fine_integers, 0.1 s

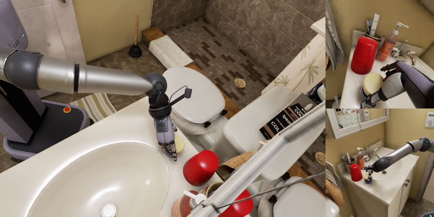R 710 -256 61, 44 3 -90, 8 -100 1, 59, tips 13 -10 104, 13 88 104, 5 36 62, -8 33 55. Camera 613 -524 659, 6 54 -84, 98 13 15
70975,-25594,6127,-30452,-1308,-7155,5928,1262,-961,10354,1292,8838,10406,525,3616,6181,-839,3348,5477

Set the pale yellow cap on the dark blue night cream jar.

70090,-25609,8866,-30445,-1306,-7154,5988,1270,-1089,10350,1293,8938,10447,527,3617,6201,-838,3352,5484
